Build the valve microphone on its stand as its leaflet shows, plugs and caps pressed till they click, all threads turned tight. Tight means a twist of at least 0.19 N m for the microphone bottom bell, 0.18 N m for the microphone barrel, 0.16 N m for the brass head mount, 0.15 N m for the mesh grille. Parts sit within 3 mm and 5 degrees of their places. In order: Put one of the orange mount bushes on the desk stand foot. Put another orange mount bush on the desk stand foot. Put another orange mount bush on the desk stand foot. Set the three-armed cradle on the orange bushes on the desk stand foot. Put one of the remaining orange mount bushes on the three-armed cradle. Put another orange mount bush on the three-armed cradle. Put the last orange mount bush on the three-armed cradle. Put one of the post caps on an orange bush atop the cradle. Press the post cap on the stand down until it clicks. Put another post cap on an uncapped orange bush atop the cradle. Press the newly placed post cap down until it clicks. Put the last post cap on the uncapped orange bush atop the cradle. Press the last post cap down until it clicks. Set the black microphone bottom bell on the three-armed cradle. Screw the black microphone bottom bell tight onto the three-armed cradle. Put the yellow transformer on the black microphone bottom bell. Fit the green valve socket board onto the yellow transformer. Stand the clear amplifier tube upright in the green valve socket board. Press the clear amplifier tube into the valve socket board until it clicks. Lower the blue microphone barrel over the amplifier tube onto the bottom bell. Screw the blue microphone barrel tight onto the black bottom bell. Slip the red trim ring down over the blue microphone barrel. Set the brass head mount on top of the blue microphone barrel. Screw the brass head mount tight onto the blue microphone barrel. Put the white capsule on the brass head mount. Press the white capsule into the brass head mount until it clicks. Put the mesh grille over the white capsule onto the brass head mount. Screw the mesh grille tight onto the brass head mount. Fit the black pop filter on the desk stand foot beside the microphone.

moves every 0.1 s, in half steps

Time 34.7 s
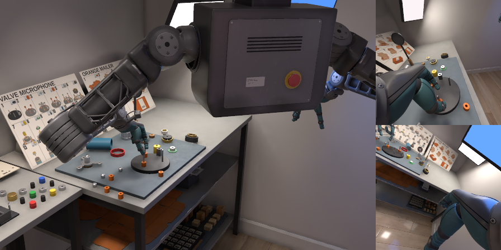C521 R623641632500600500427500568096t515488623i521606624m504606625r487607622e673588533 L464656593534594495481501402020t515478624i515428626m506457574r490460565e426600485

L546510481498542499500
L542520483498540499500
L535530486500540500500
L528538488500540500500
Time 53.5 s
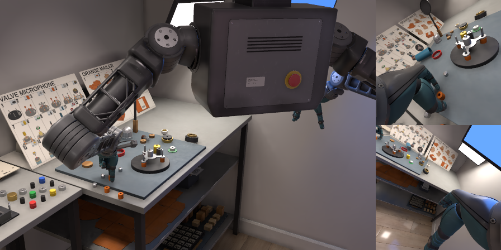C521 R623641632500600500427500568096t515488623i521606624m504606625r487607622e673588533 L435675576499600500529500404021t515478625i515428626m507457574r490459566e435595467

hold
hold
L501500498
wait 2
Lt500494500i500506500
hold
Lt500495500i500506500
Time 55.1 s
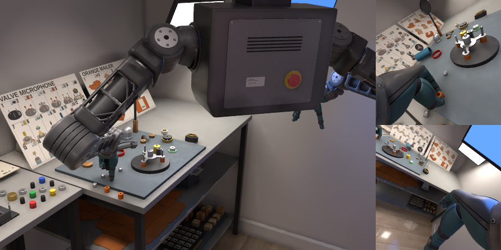C521 R623641632500600500427500568096t515488623i521606624m504606625r487607622e673588533 L435676576499600500529500404005t515468624i516440626m507457573r490459564e435596468

L499456502500506500500t501487496i502513495m500500497r500500497
L505426511500512500500i502512496m500500497r500500497
L518408530500522500500m500500497
L535418554500528500500m500500497r500499497e430454553
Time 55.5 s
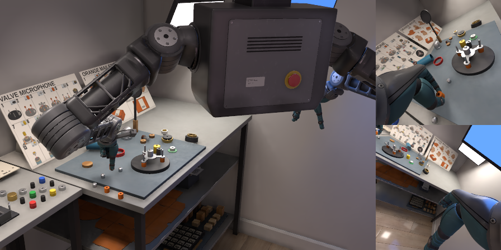C521 R623642632500600500427500568096t515488623i521606624m504606625r487607622e673588533 L437663579499600500521500402004t515467624i516441626m507456569r490459561e428588469

L546444577500530500500e439486579
L552472589498528499500m500500497r500499497e477542584
L560488595498528499500e511582584
L566498597501530498500m500500497r500499498e522586590
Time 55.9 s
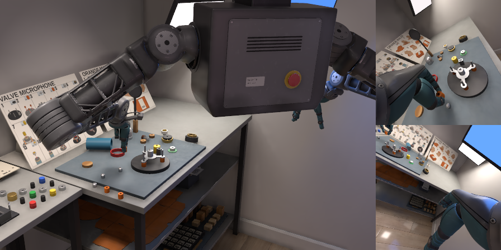C521 R623641632500600500427500568096t515488623i521606624m504606625r487607622e673588533 L447655595499600499501499400004t515467624i516441626m507456565r490458557e422594485

L564500600501530498500
L557502595501528498500
L549508579500524500500m500499499r500499499
L535512554502516501500
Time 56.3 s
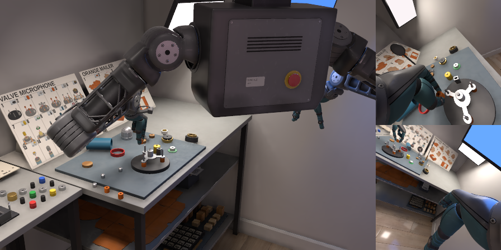C521 R623641632500600500427500568096t515488623i521606624m504606625r487607622e673588533 L459656614500600500481499402004t515467624i516441626m507456563r490457556e426606504

L516508526500508500500
L504502508
hold
L500500500
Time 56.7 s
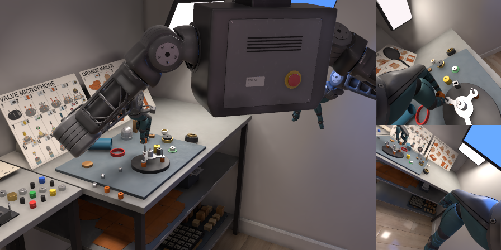C521 R623641632500600500427500568096t515488623i521606624m504606625r487607622e673588533 L462657617500600499478499403005t515467624i516441626m507455563r490456555e428608508

hold
hold
hold
L500506500504500498500
L498512499506500495500
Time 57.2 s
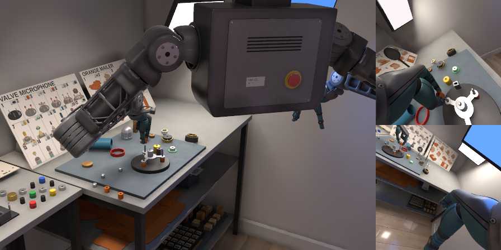C521 R623641632500600500427500568096t515488623i521606624m504606625r487607622e673588533 L462658618501600501478501403005t515467624i516441626m507455563r490456555e428608508

L498516499
L497516500502500497500
L502524501
L501532498
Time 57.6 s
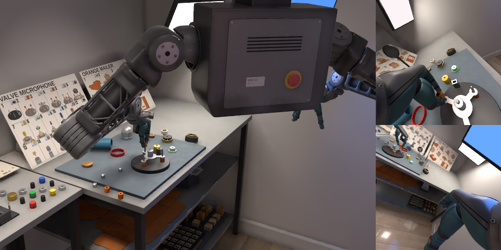C521 R623641632500600500427500568096t515488623i521606624m504606625r487607622e673588533 L461662618503600503478503403005t515467624i516441626m507455563r490456555e428609506

L501534498
L500528500
L499516502
L500506500
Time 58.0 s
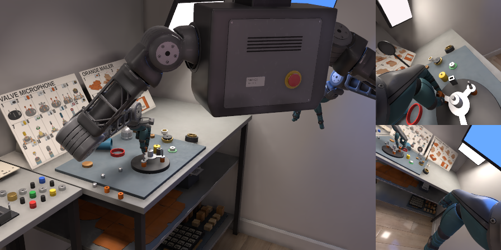C521 R623641632500600500427500568096t515488623i521606624m504606625r487607622e673588533 L461666618503600503478503403005t515467624i516441626m507455563r490456555e430610506

hold
L500502500
Lt502491498i501510497
Lt500497499i500503499
Lt500501500i500499500
Lt500503500i500497500
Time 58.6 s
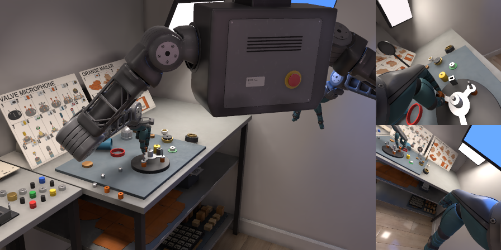C521 R623641632500600500427500568096t515488623i521606624m504606625r487607622e673588533 L462667618503600503478503403006t515468624i516440626m507455563r490456555e430610506

Lt500505500i500495500
Lt500511500i500488500m500501505r500502504
Lt500507500i499491500m500501504r500503506
Lm500502507r500502507
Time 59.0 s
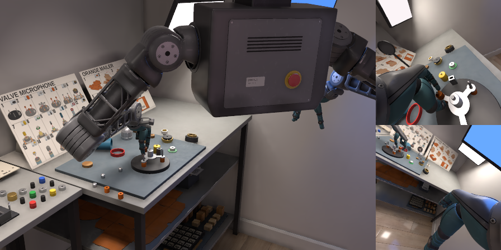C521 R623641632500600500427500568096t515488623i521606624m504606625r487607622e673588533 L461667618503600503478503403020t515477624i516429626m507456566r490459559e430610506

Lm499500506r500501506
Lm499500506
L500494500r500500503
L500474500
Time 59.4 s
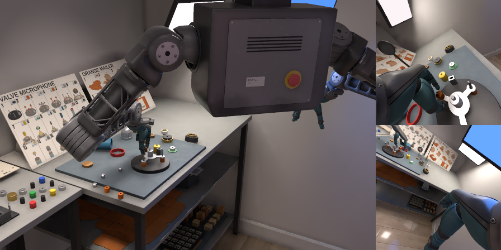C521 R623641632500600500427500568096t515488623i521606624m504606625r487607622e673588533 L462666618503600503478503403021t515478624i515428626m506457573r490460565e430610506

L497450498500498500500r500500501
L488436482499486502500
L481442462497472500500
L474474440497462500500
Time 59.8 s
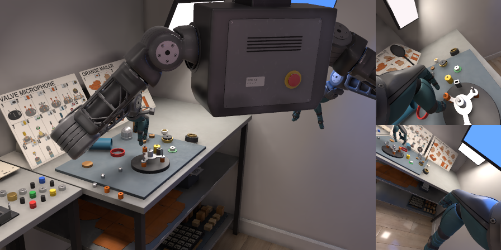C521 R623641632500600500427500568096t515488623i521606624m504606625r487607622e673588533 L459655614502600502487503401021t515478624i515428626m506457574r490460566e427607502

L466506427500460500500
L464524420499460502500
L462528419497460500500
L464528420497460500500e541494416
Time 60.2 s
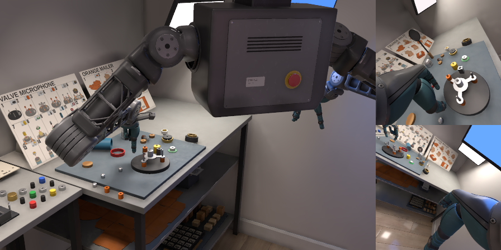C521 R623641632500600500427500568096t515488623i521606624m504606625r487607622e673588533 L452658598501600502515502401021t515478624i515428626m506457574r490460566e430604486

L464528420499460502500e549496417
L462530419499460502500
L461530420497460500500
L463528422497458500500
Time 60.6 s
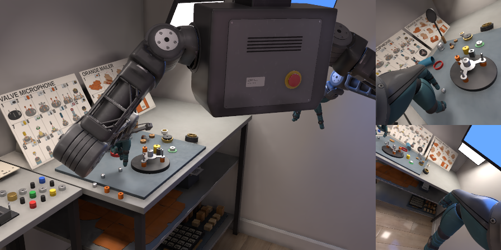C521 R623641632500600500427500568096t515488623i521606624m504606625r487607622e673588533 L444664582501600501543501410021t515478624i515428626m506457574r490460566e440602469

L464528420499458502500
L465528421499460502500
L465526426497464500500
L472520443498472499500
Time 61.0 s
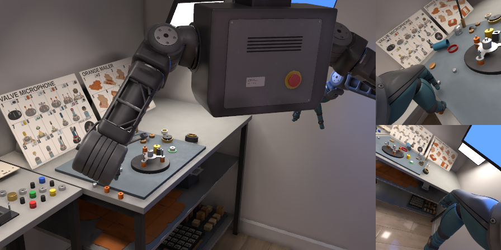C521 R623641632500600500427500568096t515488623i521606624m504606625r487607622e673588533 L437670566501600501566500425021t515478624i515428626m506457574r490460566e454601458

L481514462500480500500
L491508481499490502500
L497504493499496502500
hold
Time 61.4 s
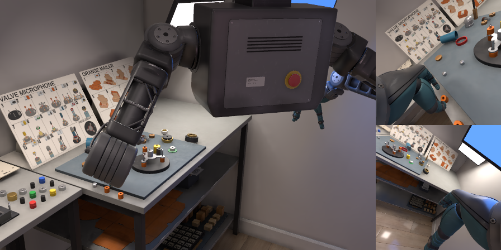C521 R623641632500600500427500568096t515488623i521606624m504606625r487607622e673588533 L434672561500600500573500432021t515478624i515428626m506457574r490460566e459600455

hold
hold
L498514499
L500530497499498502500
L500536497e507510507
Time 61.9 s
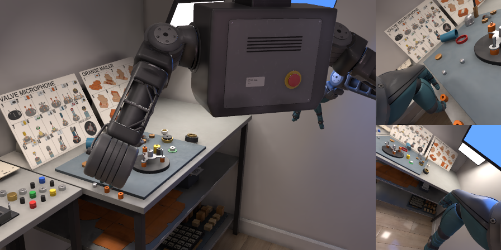C521 R623642632500600500427500568096t515488623i521606624m504606625r487607622e673588533 L434674560500600500573500432021t515478624i515428626m506457574r490460566e460601455

L501532498e503508507
L497518500
hold
hold
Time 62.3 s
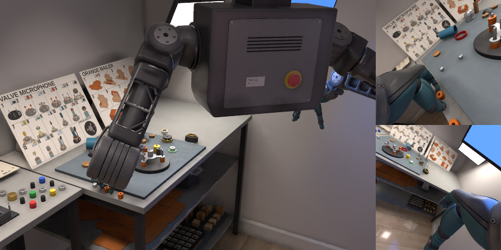C521 R623641632500600500427500568096t515488623i521606624m504606625r487607622e673588533 L434679560500600500574500432021t515478624i515428626m506457574r490460566e461603456

hold
Lt500495500i500506500
hold
Lt500495500i500507500
Lt500496500i500507500
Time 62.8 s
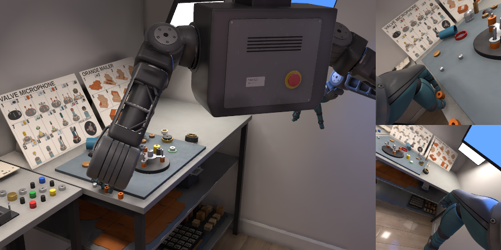C521 R623641632500600500427500568096t515488623i521606624m504606625r487607622e673588533 L434679560500600500574500432012t515473624i515435626m506457574r490460566e461603456

Lt500496500i500507500
Lt500496500i501507499
Lt500496500i501507499
Lt500498499i501504499
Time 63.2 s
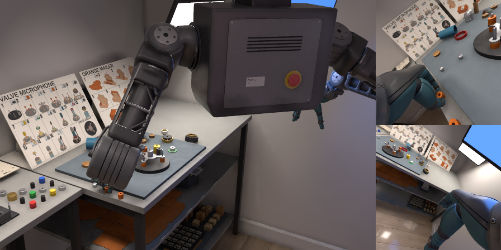C521 R623641632500600500427500568096t515488623i521606624m504606625r487607622e673588533 L434679560500600500574500432007t515470625i516441626m506457574r490460566e461603456

Lt500494498i501507498m500500499r500500498
Lt501489497i502511496m500500497r500500497
L500498500t501488497r500500497
L500480500500502500500t501488497i502511496m500500497r500500497
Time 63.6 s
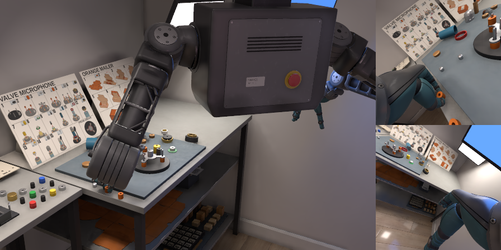C521 R623641632500600500427500568096t515488623i521606624m504606625r487607622e673588533 L434678560500600500574500432005t516469624i517442625m506457571r490460563e461603456

L502456501m500500497r500500497
L504428508500506500500m500500497r500500497
L510412514500510500500m500500497r500499497
L523414534500514500500e460486508
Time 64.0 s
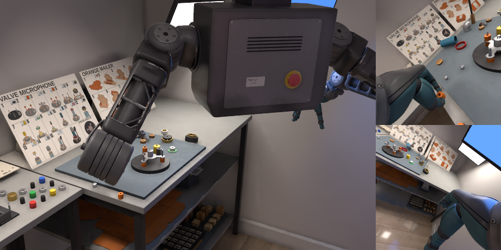C521 R623641632500600500427500568096t515488623i521606624m504606625r487607622e673588533 L435663562499600500570500428005t516469624i517442625m506457567r490459559e457598454

L539430552500514500500m500500497r500499497e459512530
L553456570500512500500e466540554
L560478578500512500500m500500497r500499498
L562492581500514500500
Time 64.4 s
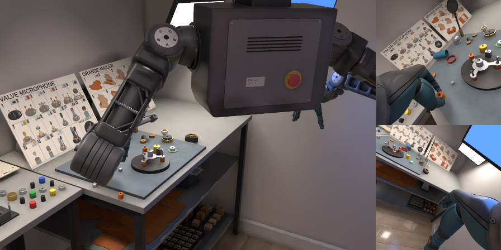C521 R623641632500600500427500568096t515488623i521606624m504606625r487607622e673588533 L446655576499600500563501422005t516469624i517442625m506456564r490458556e450605464

L561498583500514500500
L561500583500512500500t502488497i501511497m500499499r500499499
L561504580501512498500
L549508565501510498500
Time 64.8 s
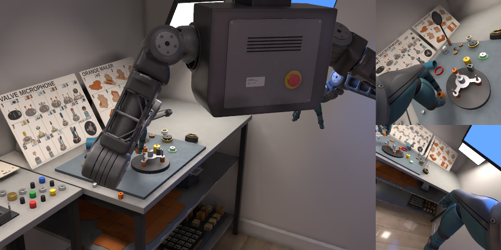C521 R623641632500600500427500568096t515488623i521606624m504606625r487607622e673588533 L459656593499600500556501417005t517468624i516441626m506456563r490457555e452617481

L535512547500508500500
L520510524
hold
hold
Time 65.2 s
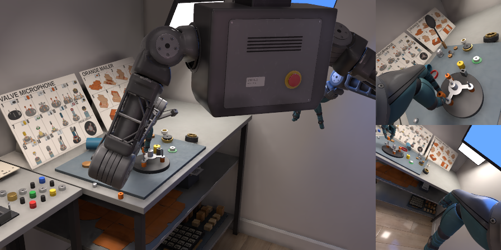C521 R623641632500600500427500568096t515488623i521606624m504606625r487607622e673588533 L462657597499600500554500416005t517468624i516441626m506456563r490457555e454621488

L498500499
L499500502500502500500
hold
hold
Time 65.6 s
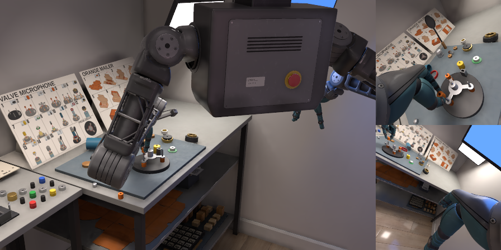C521 R623641632500600500427500568096t515488623i521606624m504606625r487607622e673588533 L462657597499600500553501415005t517468624i516441626m506456563r490457555e453621488

hold
L498504499503500500500
L498510499506500499500t499490497i501512496m500499500
L498514499
L498514499
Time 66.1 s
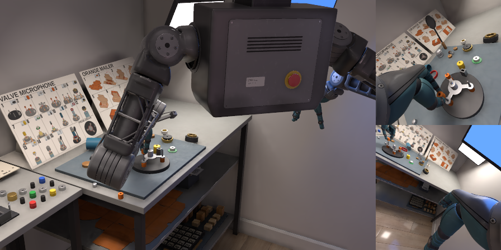C521 R623642632500600500427500568096t515488623i521606624m504606625r487607622e673588533 L462659597499600502553502415006t516468624i516441626m506455563r490457555e454620486

L500522500502500501500e498498496
L500532500
L501536498
L500528500
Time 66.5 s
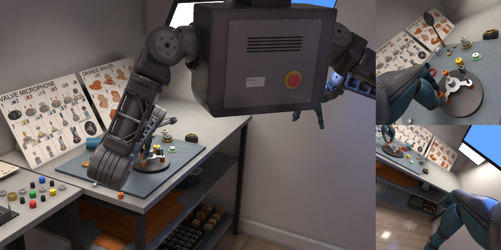C521 R623641632500600500427500568096t515488623i521606624m504606625r487607622e673588533 L462664597499600503553503415006t516468624i516441626m506455563r490457555e454620486

hold
L500504500
hold
hold
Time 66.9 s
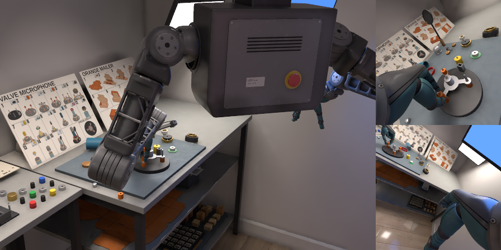C521 R623641632500600500427500568096t515488623i521606624m504606625r487607622e673588533 L462666597499600503553503415006t516468624i516441626m506455563r490457555e454620486

Lt500495499i501506498
Lt501500500i500501500
Lt500502500i500498500
Lt500504500i500496500
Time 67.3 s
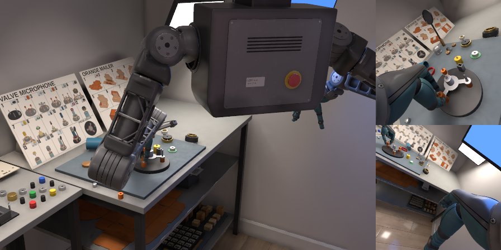C521 R623641632500600500427500568096t515488623i521606624m504606625r487607622e673588533 L462666597499600503553503415008t517470625i515440626m506455563r490457555e454620486

Lt499510500i499487499m500500502r500501503
Lt499510500i499488499m500502506r500501505
Lt499504500i499493500m500501504r500501505
Lm500501507r500501505
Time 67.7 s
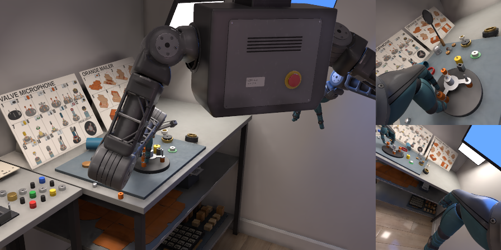C521 R623641632500600500427500568096t515488623i521606624m504606625r487607622e673588533 L462666597499600503553503415023t515479625i515428625m506456567r490458560e454620485

L500486500i500501500m500500506r500501505
L500460500r500501504
L495444487500490500500r500501503
L488444462498476499500m500500501
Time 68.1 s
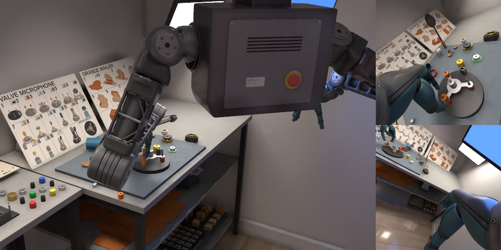C521 R623641632500600500427500568096t515488623i521606624m504606625r487607622e673588533 L461660597499600503555503417021t515478625i515429626m506456573r490459565e454620485

L484470437498464499500m500500501
L477504422498460499500e533482440
L473530414497458500500e535474431
L472538411497460500500
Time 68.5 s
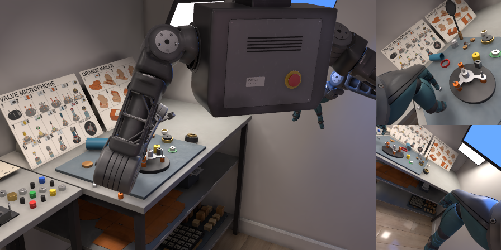C521 R623641632500600500427500568096t515488623i521606624m504606625r487607622e673588533 L457658582499600502575502434021t515478625i515429626m506457574r490460566e460617474

L472538411498460499500
L472538411498460499500
L472538411498460499500
L473538414498460499500e544468453
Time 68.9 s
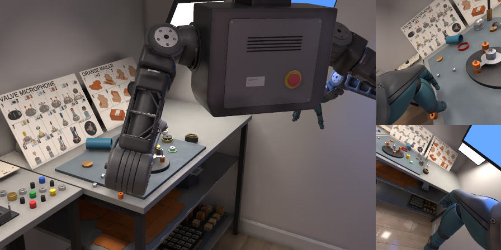C521 R623641632500600500427500568096t515488623i521606624m504606625r487607622e673588533 L451666564500600501591500458021t515478625i515429626m506457574r490460566e470610461

L478532425498466499500e536474464
L482522446497474500500e527482475
L489512467499484502500e518490486
L495506487
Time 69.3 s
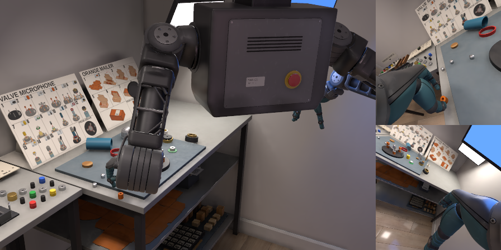C521 R623641632500600500427500568096t515488623i521606624m504606625r487607622e673588533 L447671552500600500597500476021t515478625i515429626m506457574r490460566e476606455

L498504496500498500500
hold
hold
hold
L501516498
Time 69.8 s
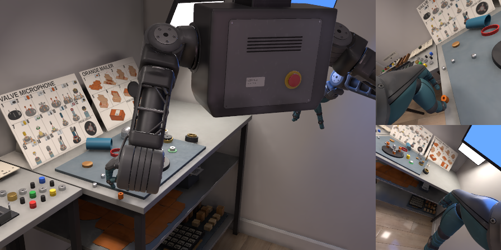C521 R623641632500600500427500568096t515488623i521606624m504606625r487607622e673588533 L447672551500600500597500477021t515478625i515429626m506457574r490460566e476605455

L501530498499500502500
L501536498
L502530501
L499520502
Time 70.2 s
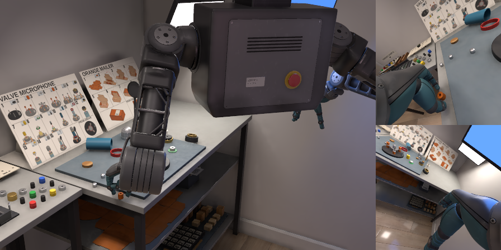C521 R623641632500600500427500568096t515488623i521606624m504606625r487607622e673588533 L447678551500600499597500477021t515478625i515429626m506457574r490460566e477607456

hold
hold
hold
Lt500495500i500506500
hold
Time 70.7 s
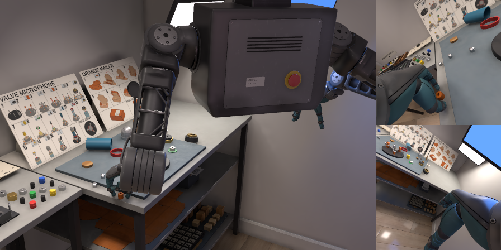C521 R623641632500600500427500568096t515488623i521606624m504606625r487607622e673588533 L447679551500600499597500477019t515477625i515430626m506457574r490460566e477607456

Lt500495500i500506500
Lt500495500i501506500
Lt500495500i501506500
Lt500495500i501506500
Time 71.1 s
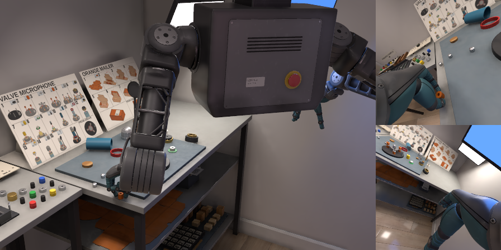C521 R623641632500600500427500568096t515488623i521606624m504606625r487607622e673588533 L447679551500600499597500477008t515470625i516438626m506456574r490460566e477607456

Lt499495500i500506500
Lt500498499i500503499
Lt501494498i501507497m500500499r500500499
L501500498t501489496i502511496m500500497r500500497
